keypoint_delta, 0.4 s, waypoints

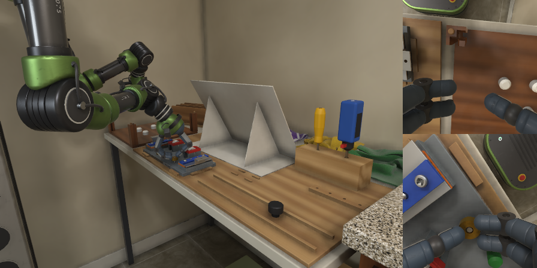R -107 327 861, 4 100 4, -100 4 -8, 10, tips 0 -14 130, 12 13 130, -12 14 131. L -274 207 1167, 1 100 0, -57 1 82, 28, tips 0 23 129, 12 -22 131, -12 -22 130. Base. Camera 366, -1 28 96, 100 5 0

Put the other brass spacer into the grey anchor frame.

R499511500491501500511500502t500506497i500496498m500496498 L500500500502500496497500504t500500500i500500500m500500500 B500500500
